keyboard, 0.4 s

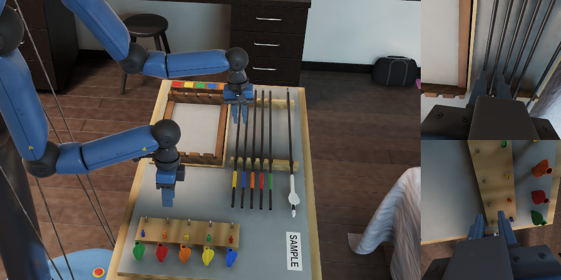R -100 1093 1157, 0 100 -1, -9 -1 -100, 26. L 115 1097 1552, 10 100 -1, 99 -10 -8, 19. Base. Camera 1229, 1 61 79, 100 -1 0

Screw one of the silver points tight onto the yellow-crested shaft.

R> d1 f1 w7
